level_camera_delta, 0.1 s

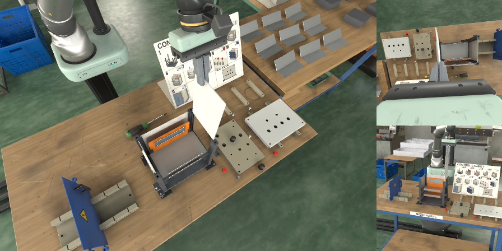R 41 340 310, 16 96 -24, -85 1 -53, 1. Base. Camera 750, 2 88 47, 100 -2 0

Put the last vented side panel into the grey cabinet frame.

R500508501500500500499 B500500500
